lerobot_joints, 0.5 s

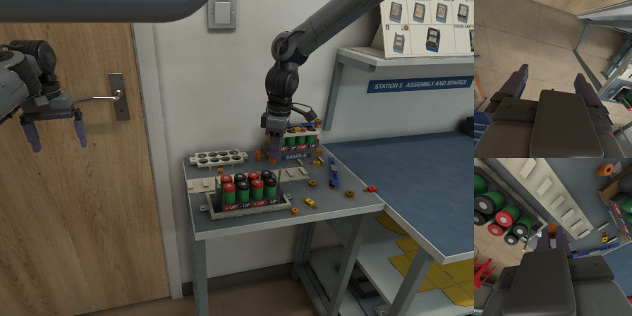R joints 64 70 -106 103 -51 -17 64, 339 -414 111, 0 -1 -100, 81 -59 1, 16. L joints 1 -2 -13 106 -5 -107 17, 419 146 174, 0 0 -100, 0 -100 0, 94. Torso joints 582. Base. Camera -325 -77 507, 83 -27 -49, -30 -95 2
{"right_j1.pos": 63.6, "right_j2.pos": 70.2, "right_j3.pos": -106.0, "right_j4.pos": 102.7, "right_j5.pos": -51.1, "right_j6.pos": -17.3, "right_j7.pos": 63.8, "right_grip.pos": 17, "left_j1.pos": 0.6, "left_j2.pos": -1.6, "left_j3.pos": -12.8, "left_j4.pos": 106.0, "left_j5.pos": -4.8, "left_j6.pos": -107.1, "left_j7.pos": 17.5, "left_grip.pos": 100, "t1.pos": 582.0, "forward.pos": 0.0, "left.pos": 0.0, "turn_left.pos": 0.0}

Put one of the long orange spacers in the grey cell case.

{"right_j1.pos": 64.8, "right_j2.pos": 81.7, "right_j3.pos": -107.2, "right_j4.pos": 120.6, "right_j5.pos": -53.6, "right_j6.pos": -23.2, "right_j7.pos": 36.4, "right_grip.pos": 0, "left_j1.pos": 0.7, "left_j2.pos": -1.6, "left_j3.pos": -12.9, "left_j4.pos": 106.0, "left_j5.pos": -4.8, "left_j6.pos": -107.1, "left_j7.pos": 17.5, "left_grip.pos": 100, "t1.pos": 581.9, "forward.pos": -0.2, "left.pos": -0.2, "turn_left.pos": 0.0}
